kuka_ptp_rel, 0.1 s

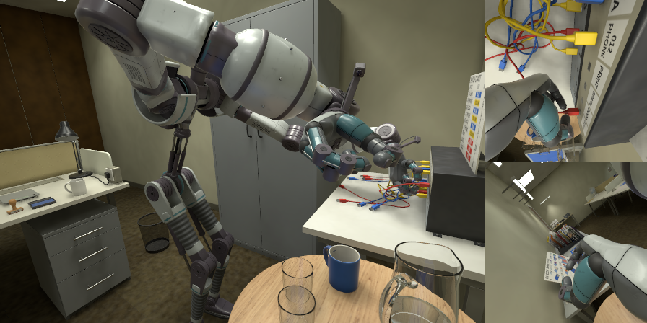R joints 139 53 -139 102 43 -109 -154, 736 -596 1157, 66 -67 -34, -71 -70 0, 7, tips 24 39 133, 26 78 135, 9 54 93. L joints 73 21 -40 62 82 -70 130, 924 32 930, 33 -94 -10, 14 -6 99, 5, tips 24 -40 133, 26 -76 136, 8 -54 93. Torso joints 492. Base. Camera 702 -926 1251, -41 88 -24, 91 40 -7

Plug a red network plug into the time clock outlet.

R: GRIP(7.0)
L: GRIP(4.8)
